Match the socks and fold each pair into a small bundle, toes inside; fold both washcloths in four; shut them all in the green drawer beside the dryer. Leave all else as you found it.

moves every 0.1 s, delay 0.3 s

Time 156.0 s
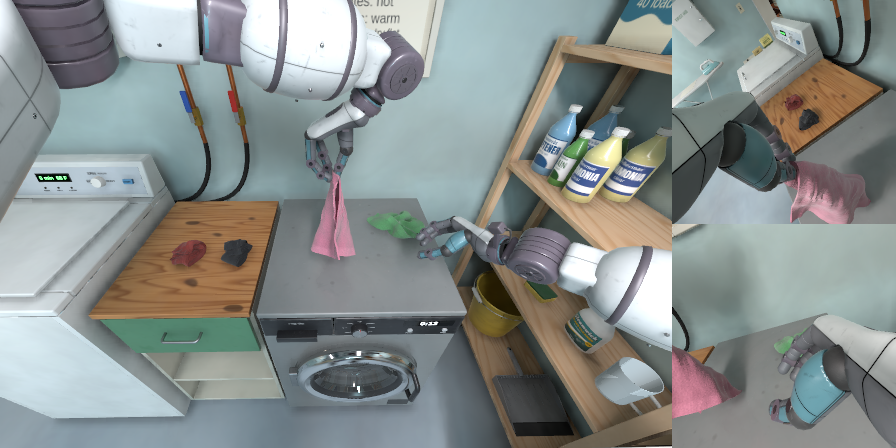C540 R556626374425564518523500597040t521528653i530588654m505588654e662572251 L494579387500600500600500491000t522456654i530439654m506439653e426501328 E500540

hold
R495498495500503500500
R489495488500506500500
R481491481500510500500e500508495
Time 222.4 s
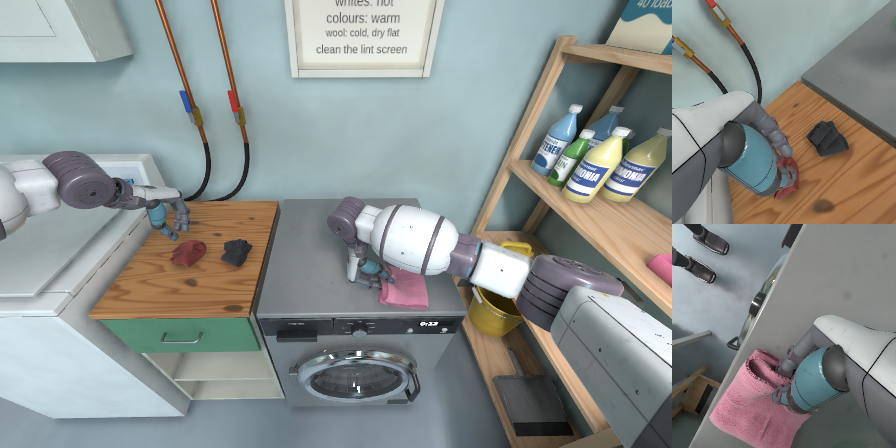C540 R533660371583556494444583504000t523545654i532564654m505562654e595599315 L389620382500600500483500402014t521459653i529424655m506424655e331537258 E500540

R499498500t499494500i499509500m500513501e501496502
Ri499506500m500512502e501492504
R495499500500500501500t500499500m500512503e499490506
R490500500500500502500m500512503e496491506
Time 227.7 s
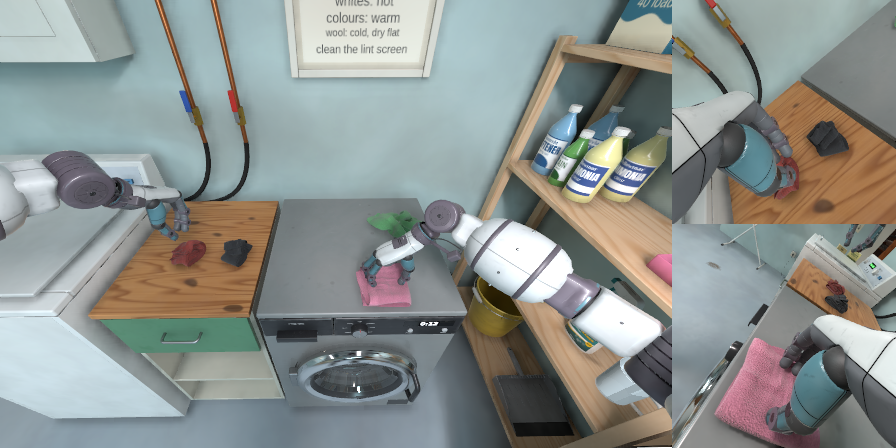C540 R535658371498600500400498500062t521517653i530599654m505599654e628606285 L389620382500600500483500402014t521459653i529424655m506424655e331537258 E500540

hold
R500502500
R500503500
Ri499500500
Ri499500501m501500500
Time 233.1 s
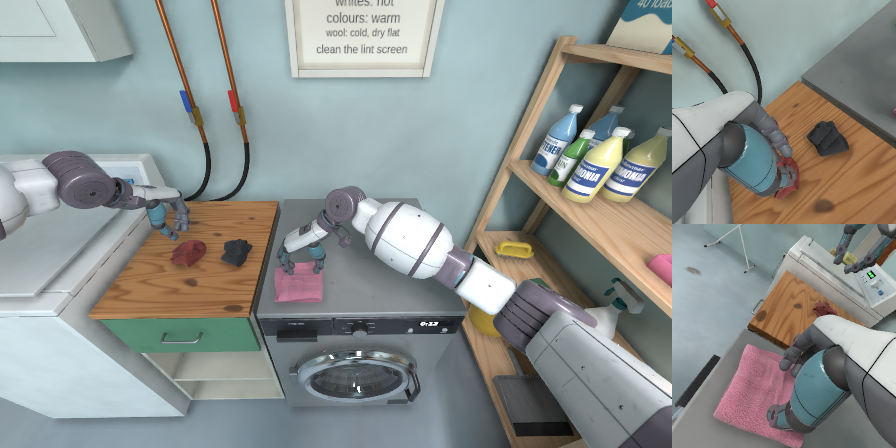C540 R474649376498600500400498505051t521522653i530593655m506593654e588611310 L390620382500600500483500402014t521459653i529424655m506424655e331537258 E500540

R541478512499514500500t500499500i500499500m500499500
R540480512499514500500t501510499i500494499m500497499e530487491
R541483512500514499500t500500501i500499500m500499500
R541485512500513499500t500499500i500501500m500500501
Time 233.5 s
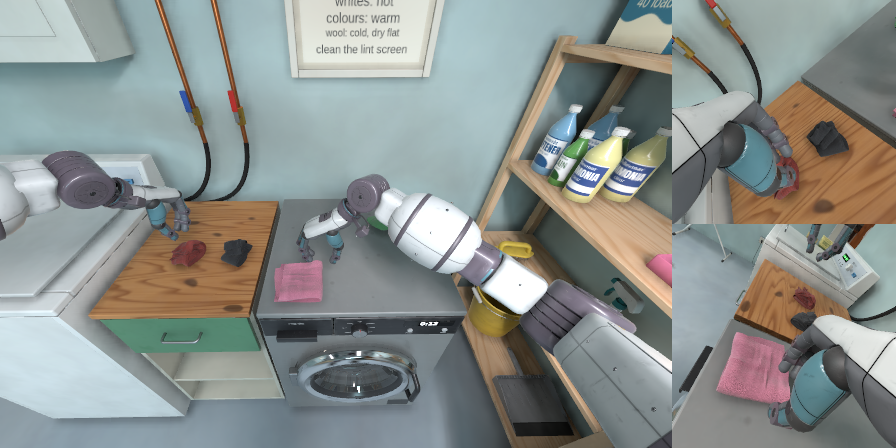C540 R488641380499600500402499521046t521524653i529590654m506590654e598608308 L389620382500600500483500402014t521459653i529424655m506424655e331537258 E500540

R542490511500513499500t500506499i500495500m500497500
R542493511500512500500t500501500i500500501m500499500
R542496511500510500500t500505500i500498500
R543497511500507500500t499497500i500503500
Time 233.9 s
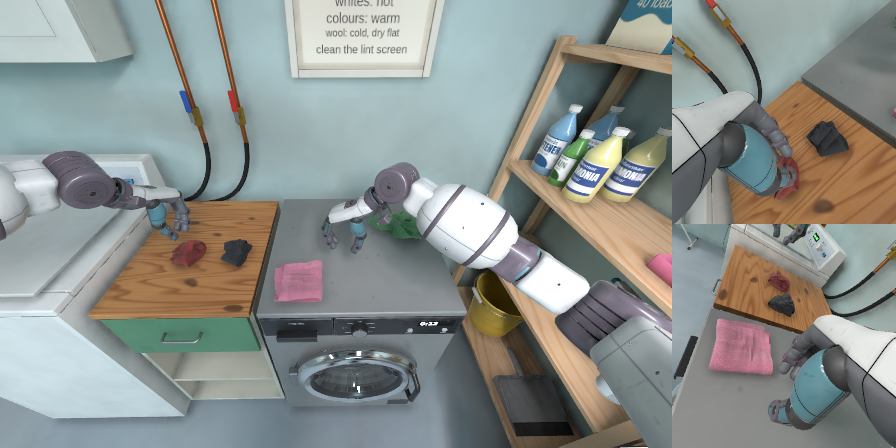C540 R505634385500600500408500540043t522526653i529589654m506590655e610603303 L389620382500600500483500402014t521459653i529424655m506424655e331537258 E500540

R543497512500506499500t500498500
R544498512500505499500
R543498511500505500500
R544498511500505500500
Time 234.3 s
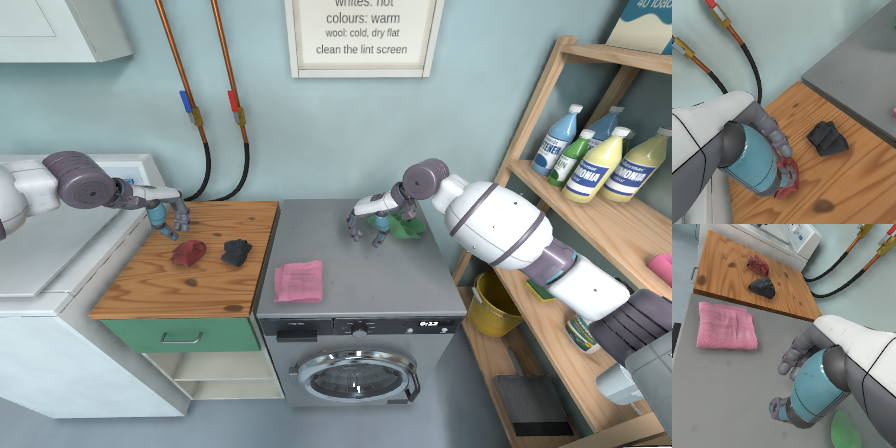C540 R522632389500600500414499551038t522530653i529587654m506588654e620601297 L389620382500600500483500402014t521459653i529424655m506424655e331537258 E500540

R544499511500506500500e519490488
R545499511500506500500
R545499510500505500500
R545498511500505500500
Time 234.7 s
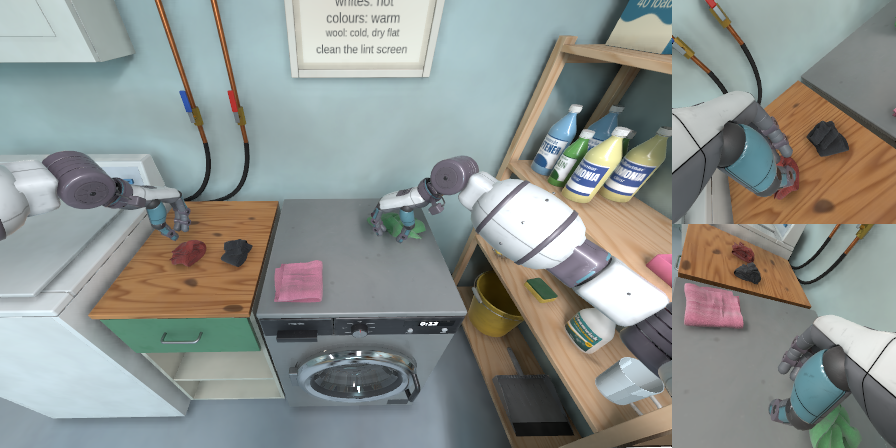C540 R540631394500600500418500557040t522528653i529589654m506588654e627598292 L389620382500600500483500402014t521459653i529424655m506424655e331537258 E500540

R544498511500505499500
R545499511500506499500
R545500511500506500500
R547500511500505500500
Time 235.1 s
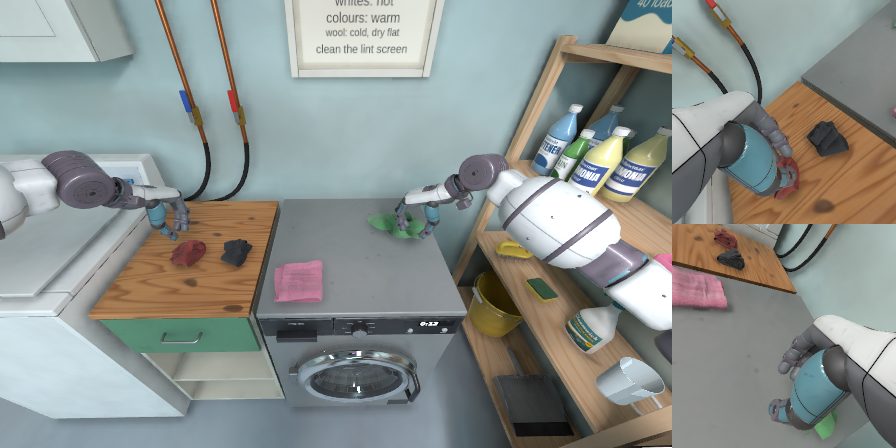C540 R557630398499600500423499563040t522528653i529589654m506588654e634595287 L389620382500600500483500402014t521459653i529424655m506424655e331537258 E500540

R547499510500505500500
R546499510500505499500e510490493
R543500509500505499500
R539499509500505499500
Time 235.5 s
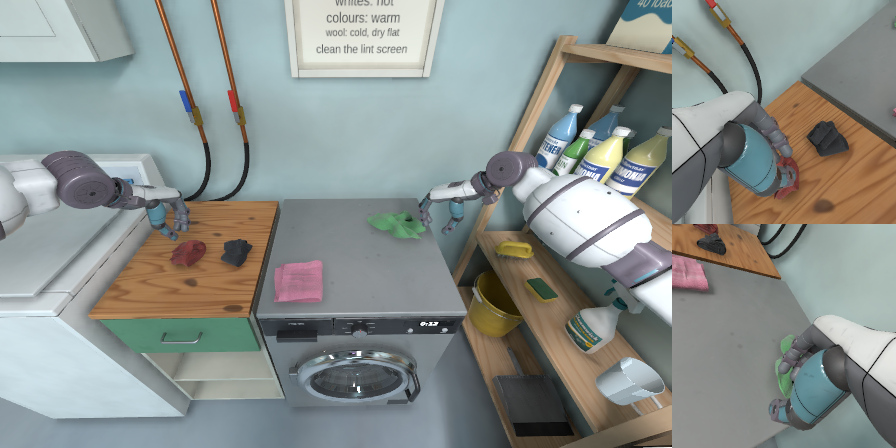C540 R576630402499600500427500569040t522528653i529589654m506588654e638592283 L389620382500600500483500402014t521459653i529424655m506424655e331537258 E500540

R530501506500504500500
R522500505
R512501502
hold
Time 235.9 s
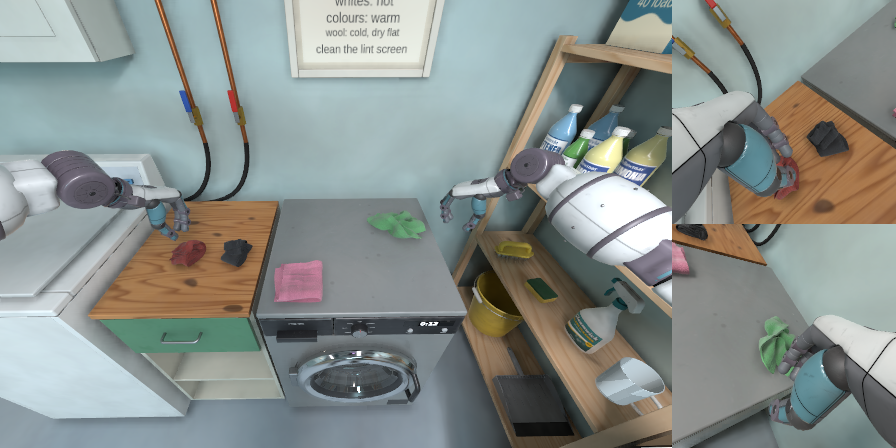C540 R593630406500600500432500574040t522528653i529589654m506588654e641589281 L389620382500600500483500402014t521459653i529424655m506424655e331537258 E500540

R500500500500501499500
hold
hold
hold
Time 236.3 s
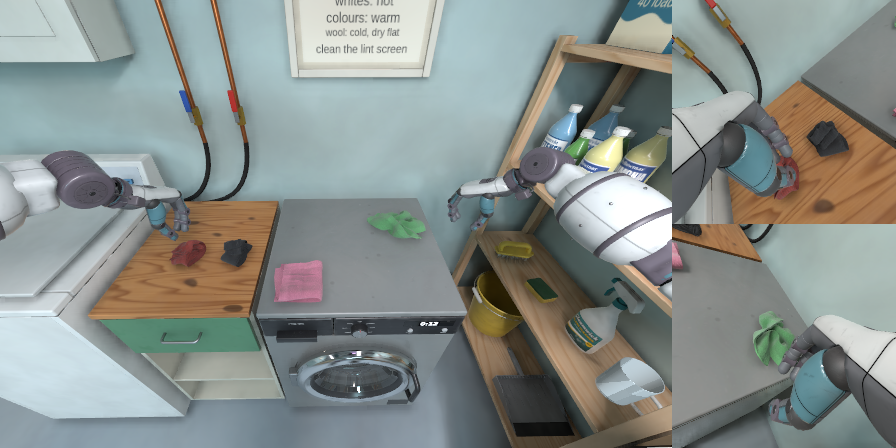C540 R597630406499600500433500574040t522528653i529589654m506588654e642589280 L389620382500600500483500402014t521459653i529424655m506424655e331537258 E500540

R494501503500501500500t500503500i500497500m500497500
R487502506500502500500t500506500i500494500m500493500
R478505510500504500500t500509500i500491500m500490500
R474508513500506500500t500502500i500497500m500501500
R471511514500507500500t500505499i500497499m500499499
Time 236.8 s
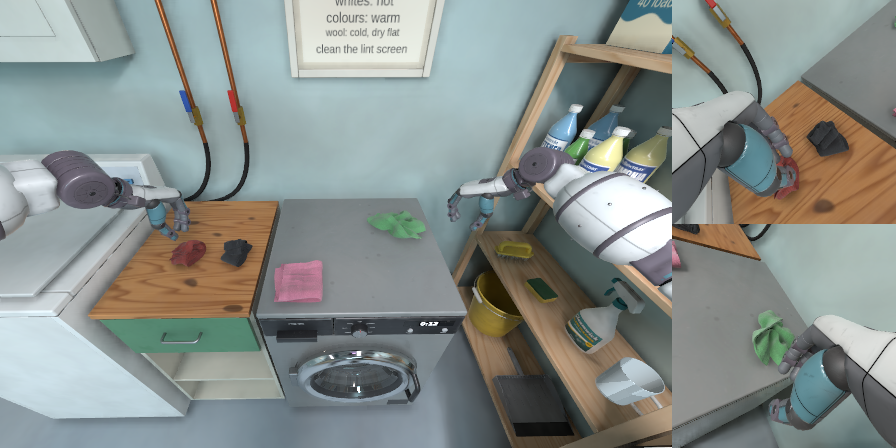C540 R597630407500600500434500575039t522528653i529588654m506588654e642589281 L389620382500600500483500402014t521459653i529424655m506424655e331537258 E500540

R473512513501507500500t500498500i500499500m500499500
R475513511501506500500t500502500i500497500m500496500
R477515511501506500500m500496501
R477516511500506500500t500503500i500496500m500496500
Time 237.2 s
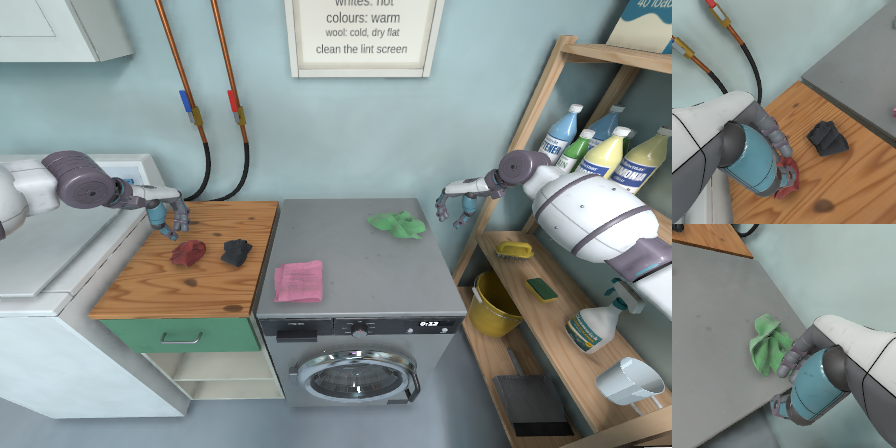C540 R587633411500600499440500580028t522535653i529582654m506583654e637592285 L389620382500600500483500402014t521459653i529424655m506424655e331537258 E500540

R479518510500505500500e487506509
R480521510500505500500t499500500i500501500m500499499
R483523509501505500500t500508498i500495499m500497499
R485522506t500499500i501500500m500500501
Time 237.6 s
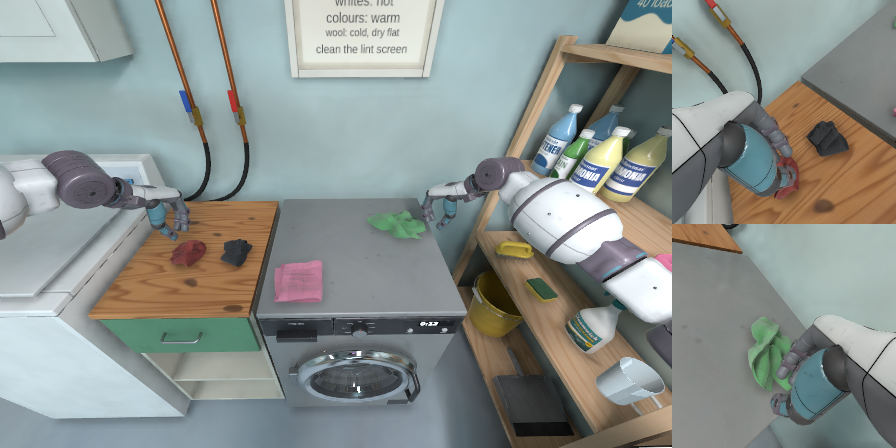C540 R577639416500600500447500585022t522537653i529578654m506578655e631595290 L389620382500600500483500402014t521459653i529424655m506424655e331537258 E500540

R491517504501502499500i500501501m500501501
R495507503t500504500i500498500m500499500
R498503501500501500500t500498501i500501500m500501500
Rt500499501i500499500m500499500
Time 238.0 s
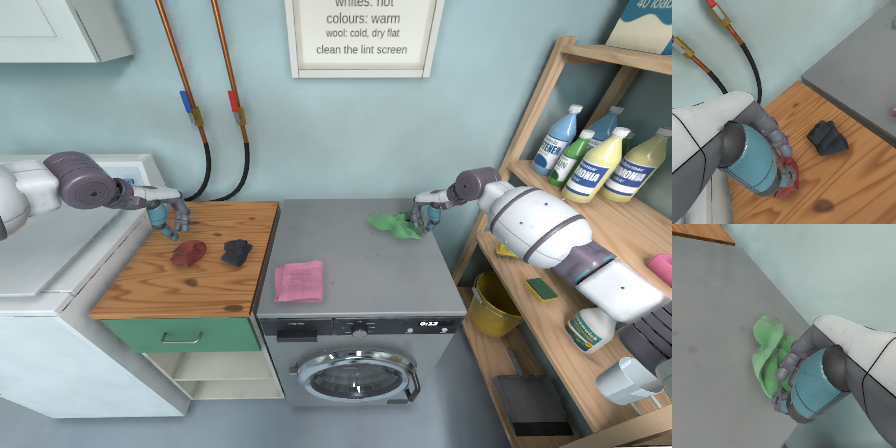C540 R570648420500600500452500588014t522541652i530575654m506576654e626599293 L389621382500600500483500402014t521459653i529424655m506424655e331537258 E500540

Rt500498501i500502500m500501500
hold
R500502500t500501500
R500506501
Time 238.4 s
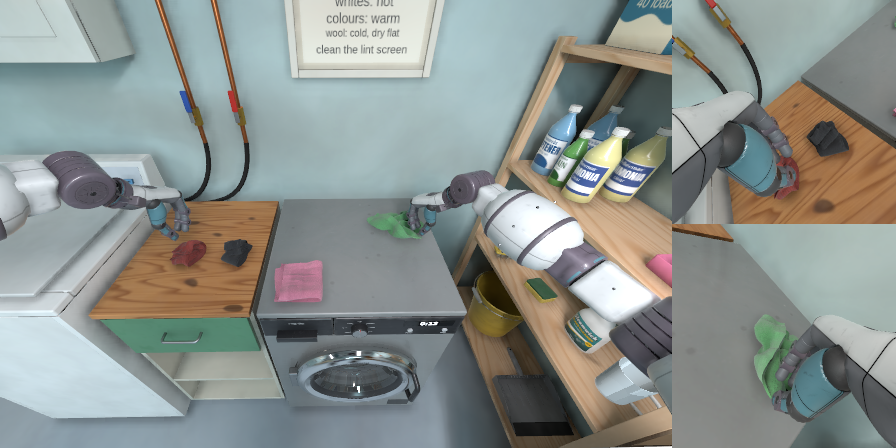C540 R569650421500600500453500588017t522539653i530576654m506576654e625600293 L389620382500600500483500402014t521459653i529424655m506424655e331537258 E500540

R499512501
R499516502
R499519501
R500521501
R500519500
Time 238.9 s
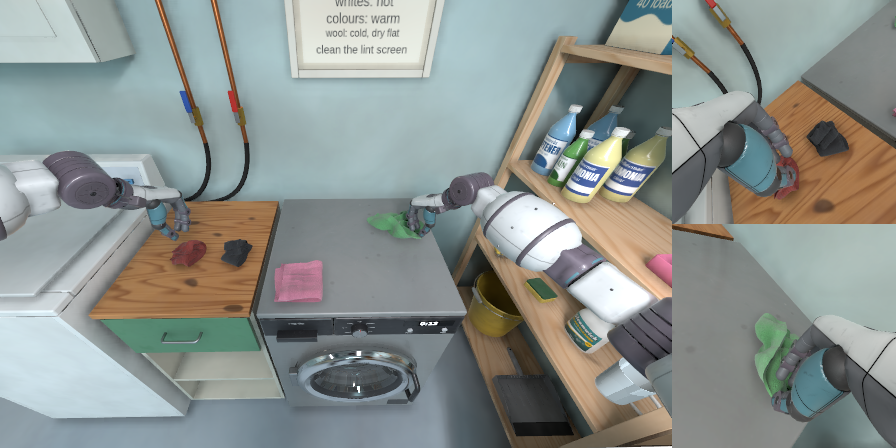C540 R569652421500600500453500588018t522539653i530577654m506577654e624601293 L389620382500600500483500402014t521459653i529424655m506424655e331537258 E500540

R500515500
R500508500
hold
R500501500
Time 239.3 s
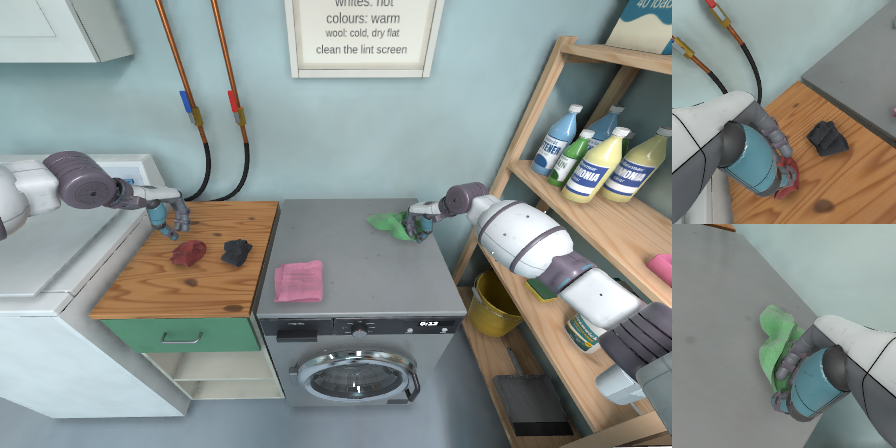C540 R568660421500600500453500588018t522539653i530577654m506577654e622604293 L389620382500600500483500402014t521459653i529424655m506424655e331537258 E500540

hold
hold
hold
R501500499t500503500i500499500m500498500
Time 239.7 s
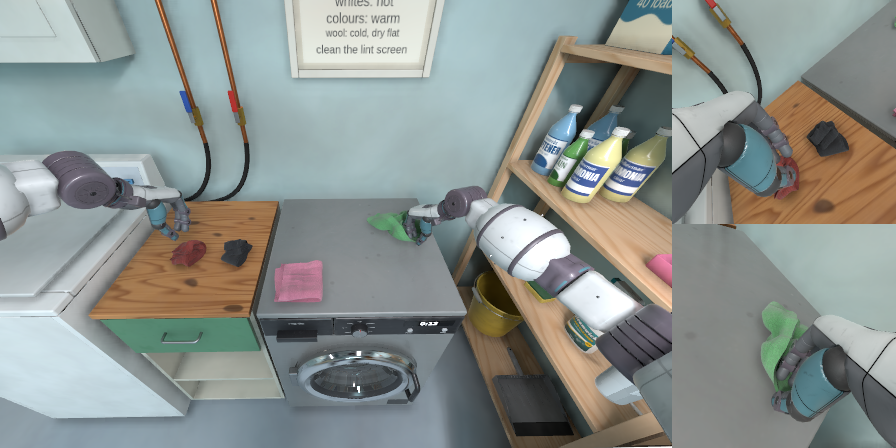C540 R569662421500600500453500588018t522539653i530577654m506577654e622605293 L389620382500600500483500402014t521459653i529424655m506424655e331537258 E500540

R501500498t500505500i500497500m500495500
R502500497
R501501497t500504500i500496500m500495500
R502501497t500504500i500496500m500495500
R501501498t500504500m500495500
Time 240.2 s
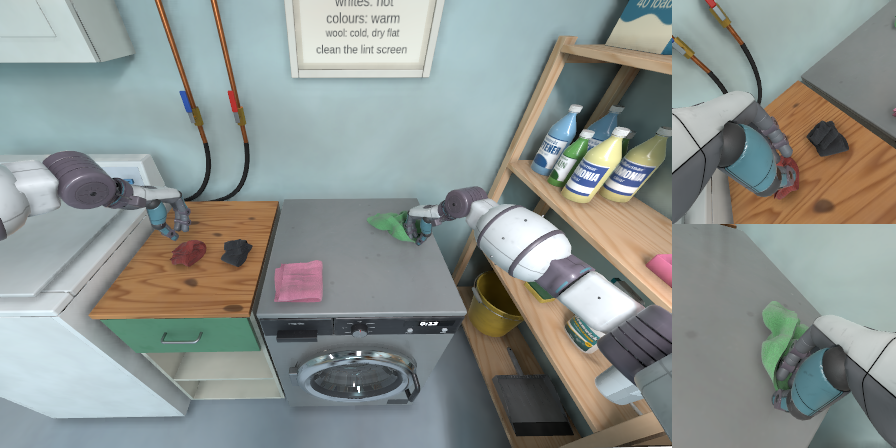C540 R569662421500600500453500588012t522542653i530575654m506574654e622605292 L389620382500600500483500402014t521459653i529424655m506424655e331537258 E500540

Rt500504500i500496500m500495500
Rt500505500i500496500m500495500
Rt500505500i500495500m500495500
Rt500506500i500495500m500495500
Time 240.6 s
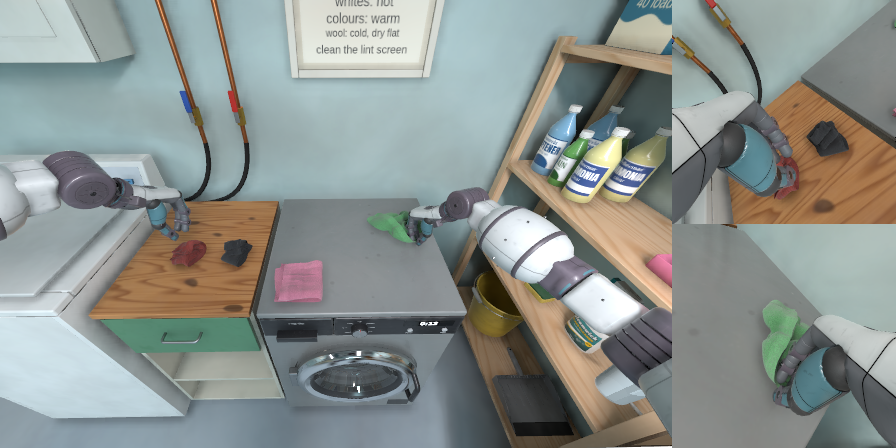C540 R569662420500600500453500588004t522546653i530572654m506568654e623605292 L389620382500600500483500402014t521459653i529424655m506424655e331537258 E500540

Rt500507500i500494500m500495500
Rt500506499i500493499
Ri500493498m500499499
Rt502515495i500489496m500496498
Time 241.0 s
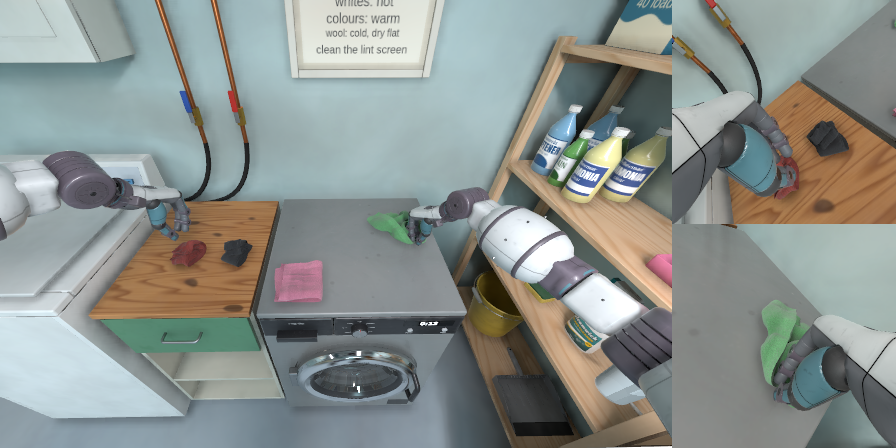C540 R569662420500600500453500588000t521548655i530569656m506563655e623605292 L389620382500600500483500402014t521459653i529424655m506424655e331537258 E500540

Rt503525491i499484494m501493496
Rt504532486i499481491m501490495
Rt504529487
Rt504528488i497483492
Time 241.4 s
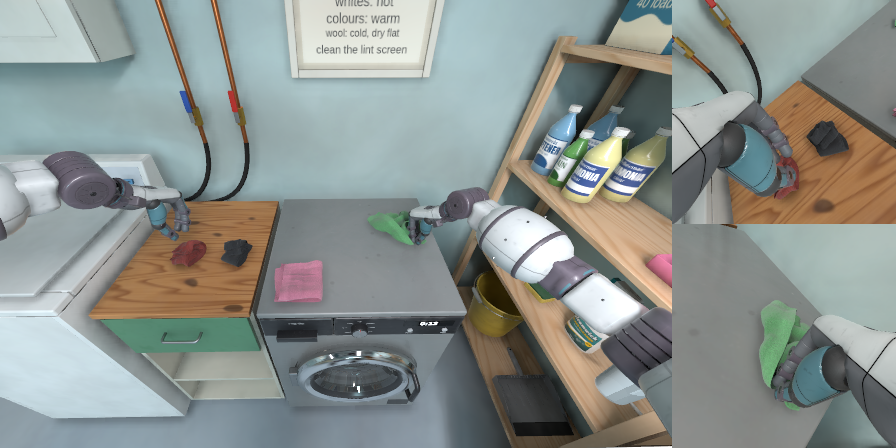C540 R569662420500600500453500588000t520552654i530563655m505561654e623605292 L389620382500600500483500402014t521459653i529424655m506424655e331537258 E500540

R500497500i494488495
R500492500i494488495
R499485499i497485493
R498480499
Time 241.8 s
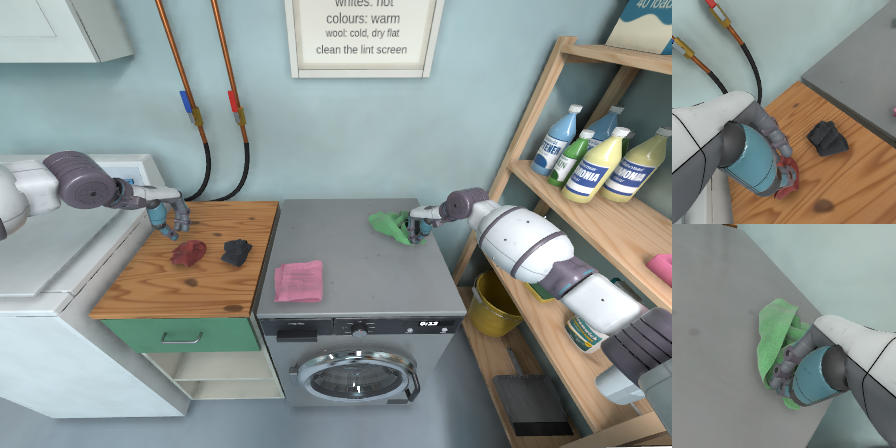C540 R569662420500600500453500588000t519557652i533560653m505560654e623605292 L389620382500600500483500402014t521459653i529424655m506424655e331537258 E500540

R498477498500501499500
R498477497501503498500e508490500
R497478494501505496500t503494501i497503501m501503500
R497479492502506496500
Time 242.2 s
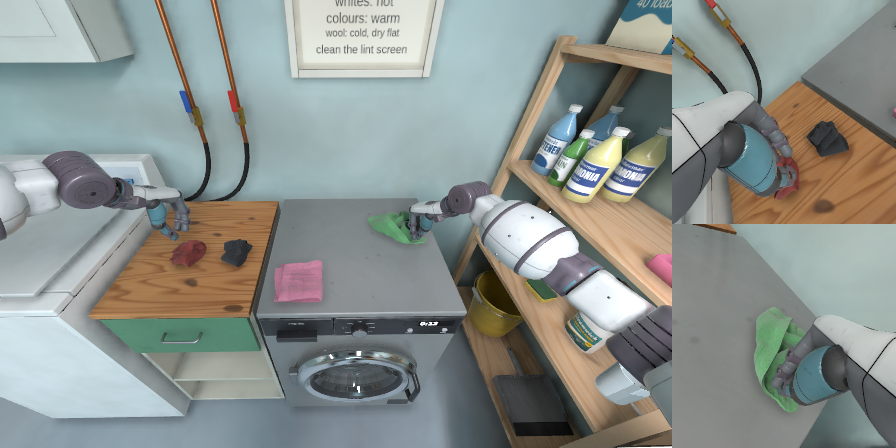C540 R569656419500600500453500588000t519558652i532561654m505561655e624603291 L389620382500600500483500402014t521459653i529424655m506424655e331537258 E500540

R496478490502506496500m501503500
R497479489502506496500t502499500i500500499m500501500
R497483490501505496500t502501499i501499499
R497488491501504497500t502499500i501500500m499502501
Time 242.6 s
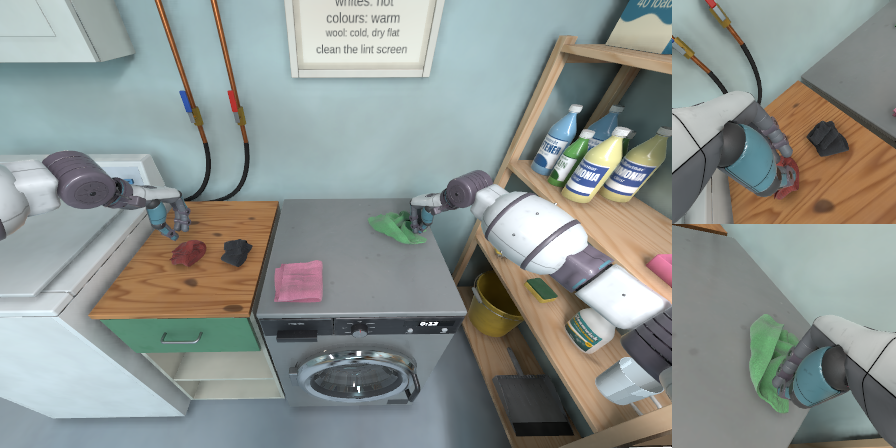C540 R568647417505600503460500591000t518555652i530563655m505563654e627600291 L389620382500600500483500402014t521459653i529424655m506424655e331537258 E500540

R498493495t502497500i501502501
Rt501497500
Rm499503501
hold
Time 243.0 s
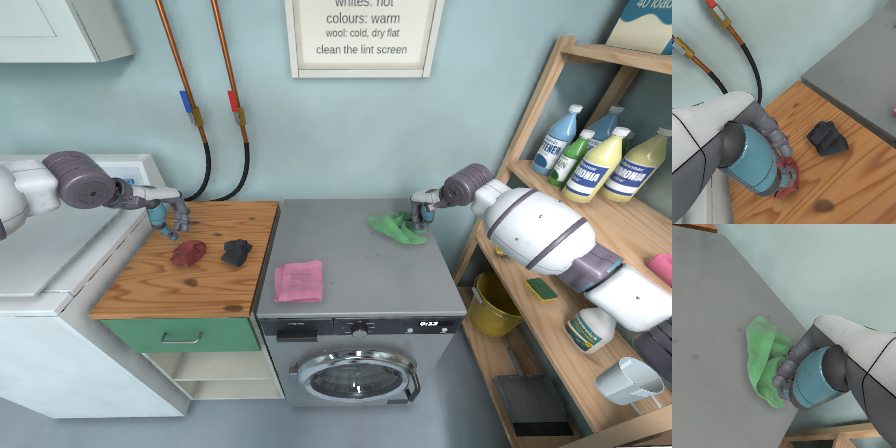C540 R567641413510599504466499594000t518555651i531563654m505563654e630598289 L389620382500600500483500402014t521459653i529424655m506424655e331537258 E500540

Rm500501500
R501500500500499500500t501498500i501501500
R501500501499497500500t501491501i500508501m501507500
R503500502499493501500t501481502i501520503m501514500
R503500504499489501500t501478501i500520500m501519500
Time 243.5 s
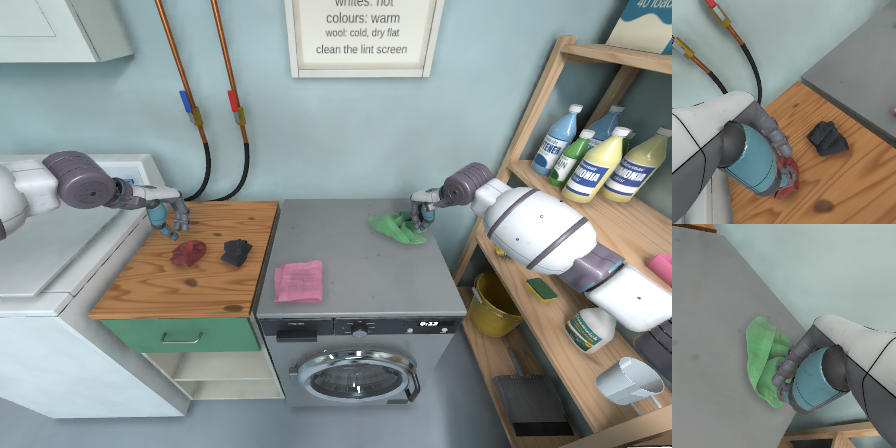C540 R567640413510599504466500594000t519553651i532565655m504566655e630598289 L389620382500600500483500402014t521459653i529424655m506424655e331537258 E500540

R505501505499487501500i499515499
R505502506499485502500i498506498m500508500
R506503506499483502500t501498500
R505504507499483502500i499500500
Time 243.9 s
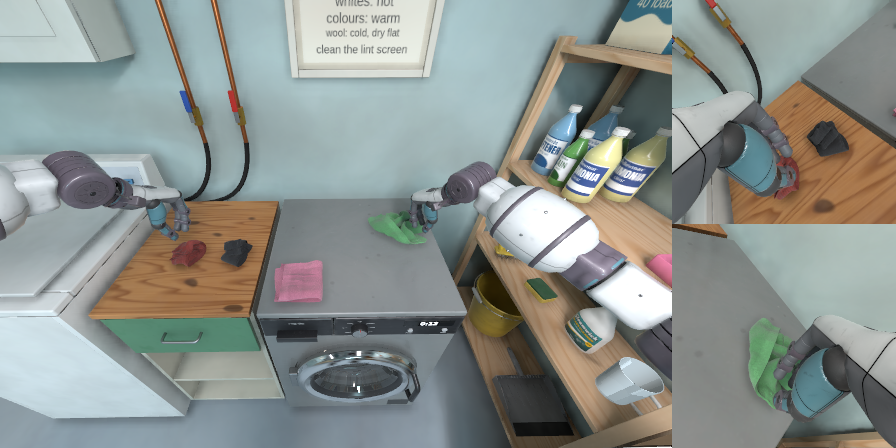C540 R568640414509600504458500591023t520537653i533581657m505578655e630597289 L389620382500600500483500402014t521459653i529424655m506424655e331537258 E500540

R505504507498483502500
R504505506498483502500
R504506506499482502500t501501501i499499500m501500500
R503507506499483501500e488496514
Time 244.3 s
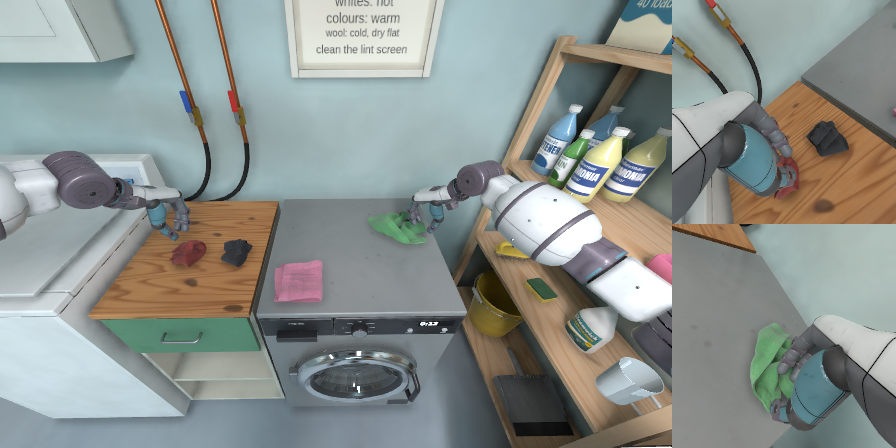C540 R570641416506600504439501579037t521529652i531587655m505586655e629596292 L389620382500600500483500402014t521459653i529424655m506424655e331537258 E500540

R503508506498483501500e486496516
R503507506498483501500
R502510506498483501500
R501509507499483501500
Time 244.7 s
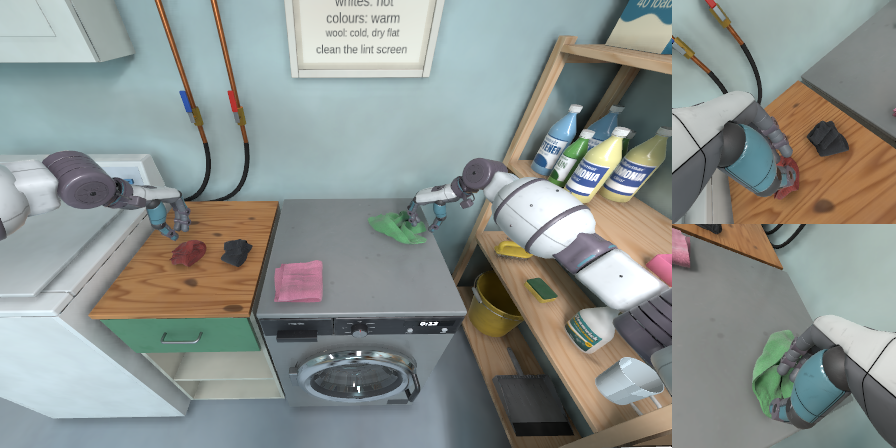C540 R571644418503600503421500562036t521530653i530586655m506586655e625596296 L389620382500600500483500402014t521459653i529424655m506424655e331537258 E500540

R500509507499483501500
R500514505499483501500
R499516505499484501500
R500519505500486501500
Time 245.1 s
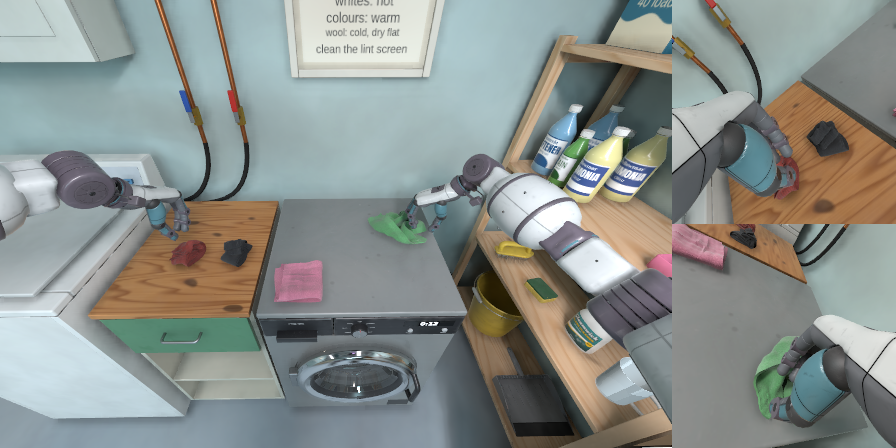C541 R572647421501600501409500541036t522530653i530586655m506586655e617594303 L389620382500600500483500402014t521459653i529424655m506424655e331537258 E500540

R499520504500488500500
R500517503500491500500
R500512502500494499500
hold
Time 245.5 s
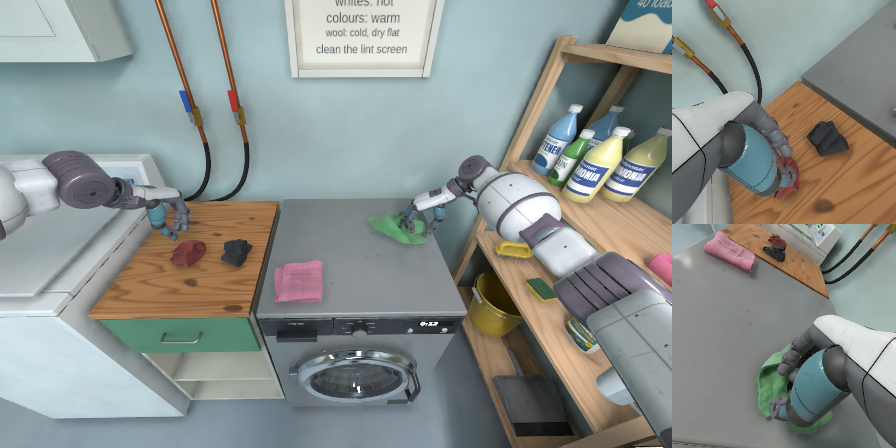C540 R572653423498600500402498520036t522530653i530586655m506586655e607593311 L389620382500600500483500402014t521459653i529424655m506424655e331537258 E500540

hold
R500500500500500500500
hold
hold
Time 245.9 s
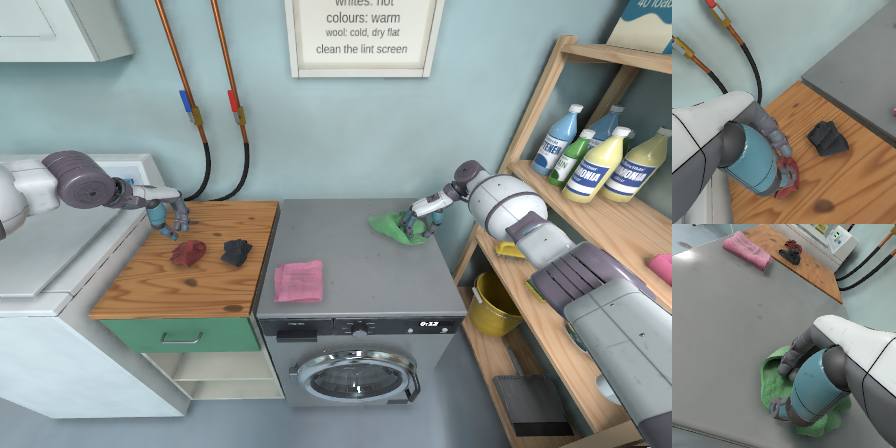C541 R572659423498600500401498511036t522530653i530586655m506586655e601592315 L389620382500600500483500402014t521459653i529424655m506424655e331537258 E500540

R500503500
R500507500
R500510500
R500509500
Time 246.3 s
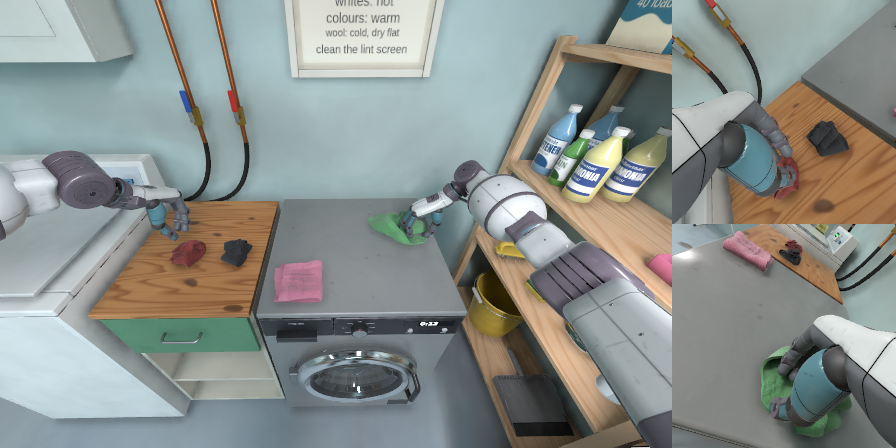C540 R572659424498600500401498510036t522530653i530586655m506586655e600592315 L389620382500600500483500402014t521459653i529424655m506424655e331537258 E500540

R500505500
R500502500
hold
Rm499500500
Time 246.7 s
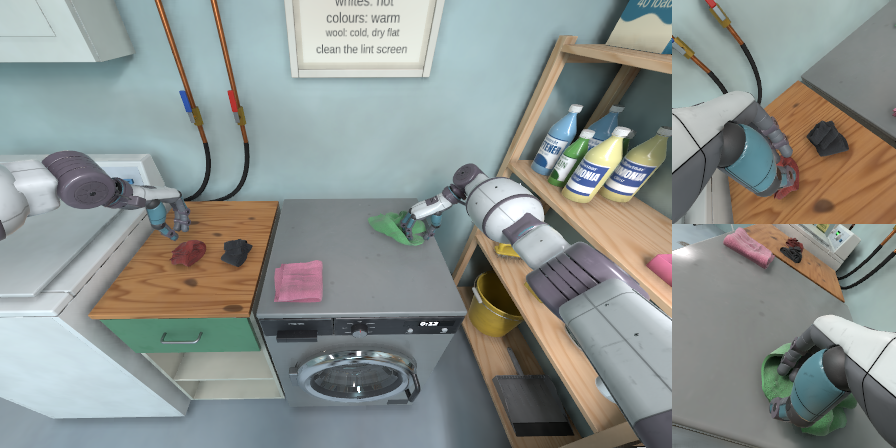C540 R572662423498600500401498511035t522530653i530586655m506586655e599593316 L389620382500600500483500402014t521459653i529424655m506424655e331537258 E500540

hold
R500501500t500504500i500494500m500496500
R500502500t500506500i500493500m500495500
Ri500493500m500495500
Rt500505500i500492500m500494500
Rt500505500i500492499m500495500
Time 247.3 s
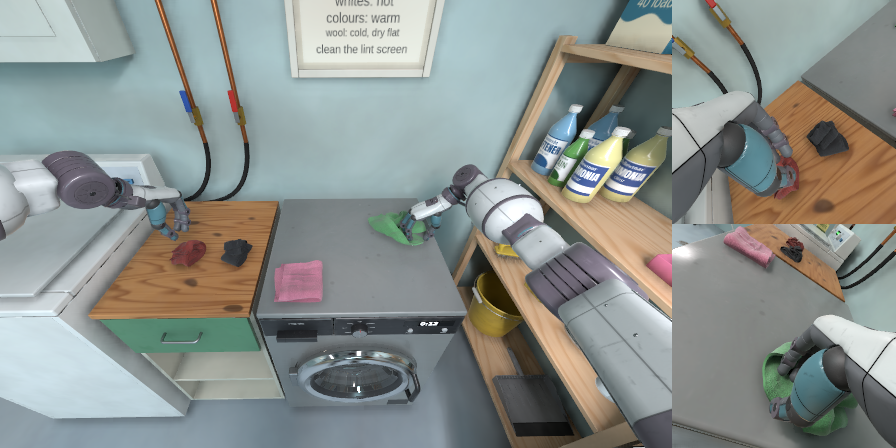C540 R571662424498600500401498510034t522531653i530585655m505585655e599593316 L389620382500600500483500402014t521459653i529424655m506424655e331537258 E500540

Rt500505500i500492499m500495500
R500502500t500505500i500493500m500495500
Rt500505500i500494500m500495500
R499501500t500505500i500494500m500495500
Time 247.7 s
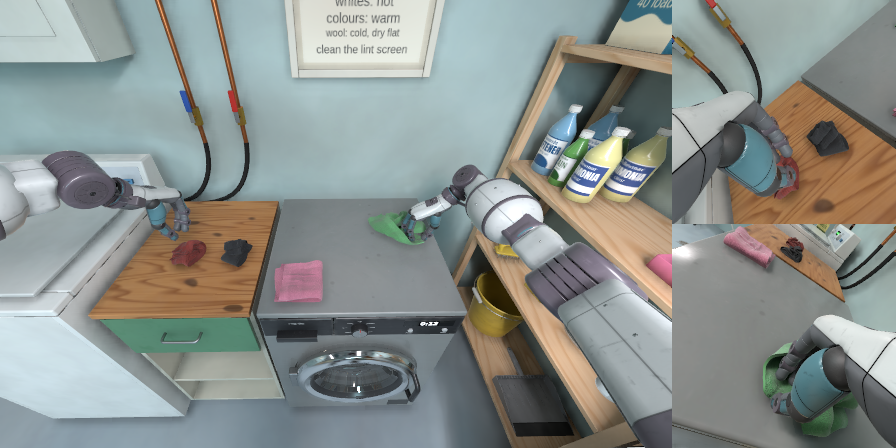C540 R571662424498600500401498510019t522537654i530575655m506578655e599593316 L389620382500600500483500402014t521459653i529424655m506424655e331537258 E500540

Rt499506500i500492499m500494500
Rt499506499i500493499m500495500
Rt500507499i500493499m500494500
R500502500t500507499m500494499
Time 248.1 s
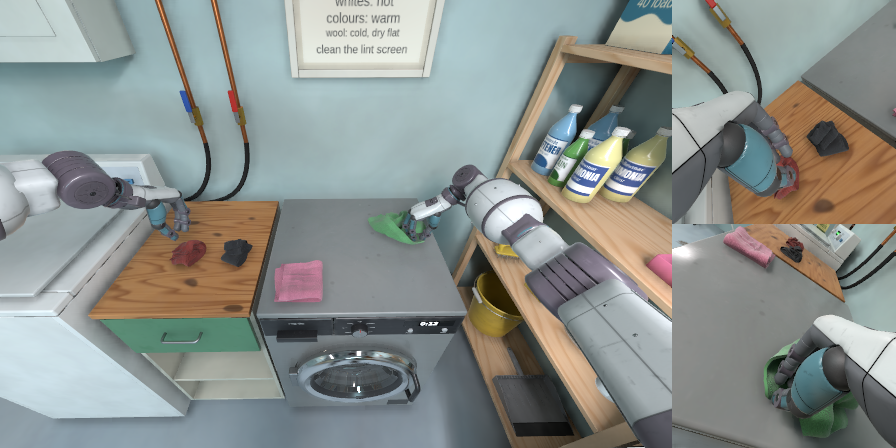C540 R571662424498600500401498511008t522542654i530569655m506573655e599593316 L389620382500600500483500402014t521459653i529424655m506424655e331537258 E500540

Rm500494500
R499502500t500506500m500494500
Rt500507499
Rt500506499m501498499
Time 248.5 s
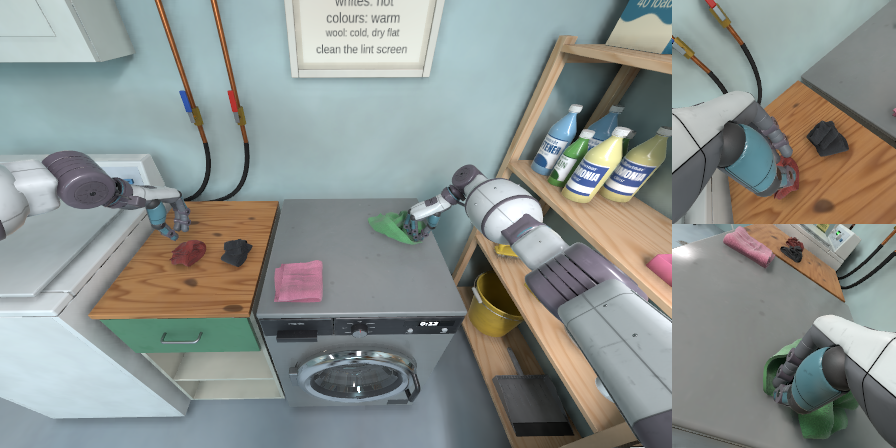C540 R571662424498600500401498511000t521548654i530562655m505566655e599593316 L389620382500600500483500402014t521459653i529424655m506424655e331537258 E500540

Rt501514495i499491497m501495497
Rt503524491i499484494m501492496
Rt504530487i498479491m501489495
hold
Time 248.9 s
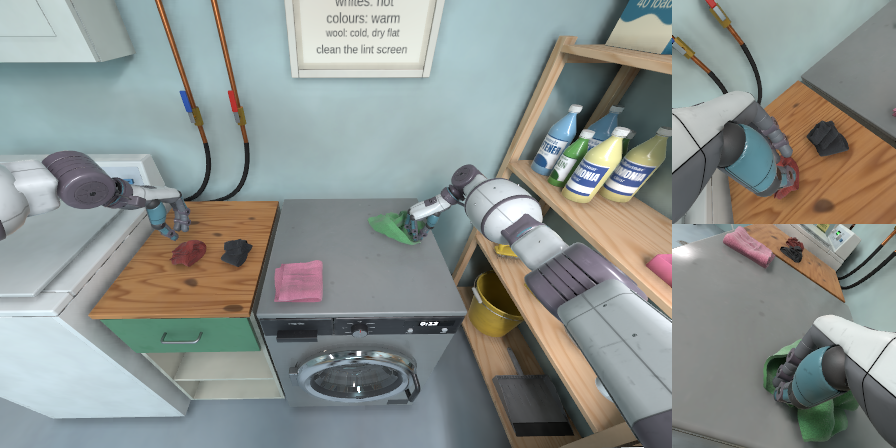C540 R571662424498600500401498510000t521549654i530563655m506563655e599594316 L389620382500600500483500402014t521459653i529424655m506424655e331537258 E500540

hold
R500496500i496482492
R500490499
R501482497
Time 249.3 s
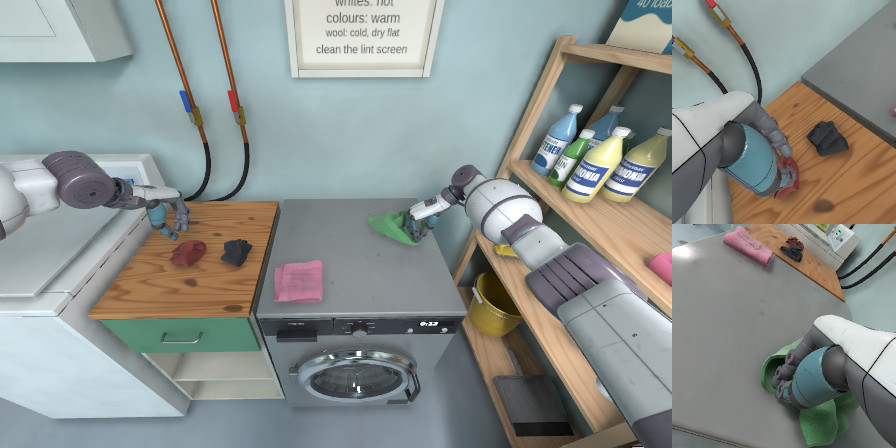C540 R571663424498600500401498511000t521552653i533560654m506558653e599594316 L389620382500600500483500402014t521459653i529424655m506424655e331537258 E500540

R501478496500501500500e517494493
R500476495500505500500
R499476494500510500500
R497477492499514500500
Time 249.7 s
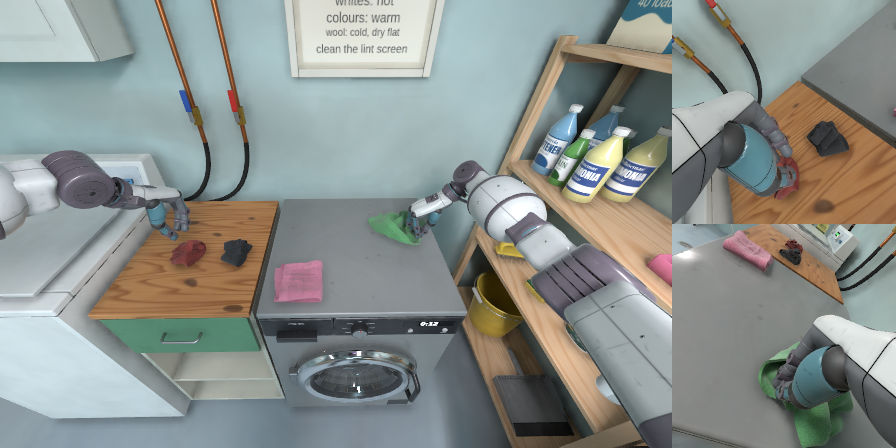C541 R571658423499600500401499511000t520552653i530561654m507558653e601593315 L389620382500600500483500402014t521459653i529424655m506424655e331537258 E500540

R496477490499516500500
R494477489500517500500
R493478488500516500500
R493483489500513500500
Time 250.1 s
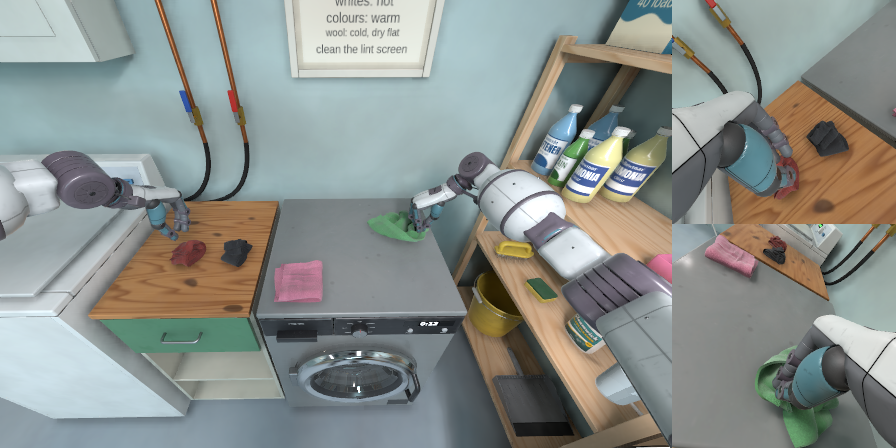C540 R570648420500600500403500525000t520552653i530561654m507558653e611593309 L389620382500600500483500402014t521459653i529424655m506424655e331537258 E500540

R494488492500510500500
R496495495
hold
R500500501500500501500t501500500i500503500m499506501
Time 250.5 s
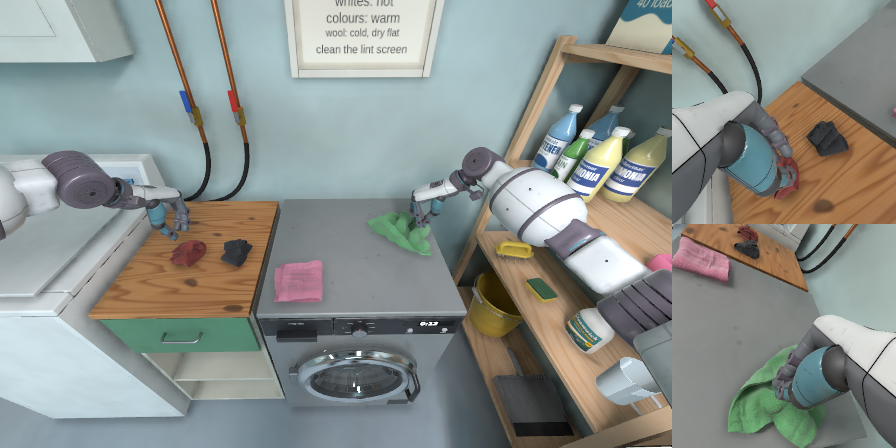C540 R568640416501600500410500544000t520552653i530561654m507558653e621593301 L389620382500600500483500402014t521459653i529424655m506424655e331537258 E500540

R500500501i500503500
hold
Ri500502500m500503501
Ri500502500
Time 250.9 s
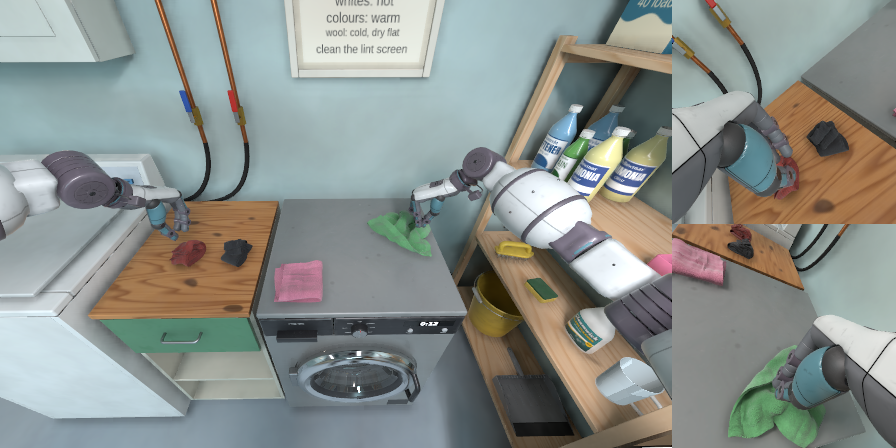C541 R567639415500600500412500547000t520551654i530562655m506560653e623594299 L389620382500600500483500402014t521459653i529424655m506424655e331537258 E500540

R500500500i500503500
Rt502502499
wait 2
Rt502503499i501503500
Rt502504499i501503500
Ri501503500
Ri500503500
